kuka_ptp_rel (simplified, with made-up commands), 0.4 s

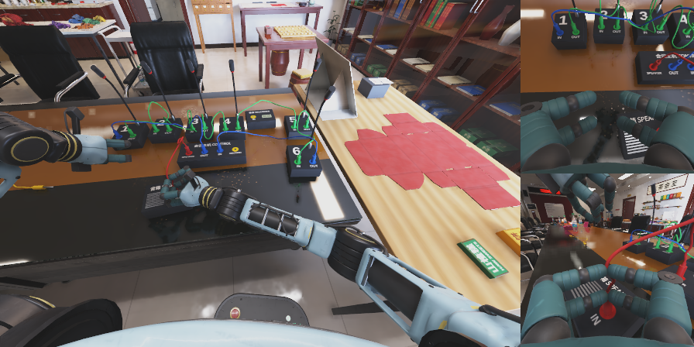R joints 40 -3 -74 81 20 -7 107, 420 303 97, 31 95 -4, 95 -31 1, 0, tips 19 -7 109, 19 7 109, -19 8 108, -19 -7 108. L joints -35 70 50 128 63 -77 122, 454 437 167, 63 11 -77, 17 -98 0, 24, tips 19 20 109, 19 -20 109, -19 -21 109, -19 20 109. Torso joints 575. Base. Head 4 50. Camera 126 5 511, 64 5 -77, 7 -100 0

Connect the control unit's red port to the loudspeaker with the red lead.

R: PTP_REL {A1 0.28, A2 0.29, A3 0.54, A4 1.74, A5 0.22, A6 -1.58, A7 -0.01}
R: GRIP(8.8)
R: SET_thumb({thumb_x 0.0, thumb_y -11.3, thumb_z 2.3})
R: SET_index({index_x 0.0, index_y 12.2, index_z 2.4})
R: SET_middle({middle_x 0.0, middle_y 11.4, middle_z 3.0})
R: SET_ring({ring_x 0.0, ring_y -12.2, ring_z 2.9})
L: PTP_REL {A1 0.01, A2 -0.11, A3 0.14, A4 0.27, A5 -0.05, A6 -0.19, A7 0.09}
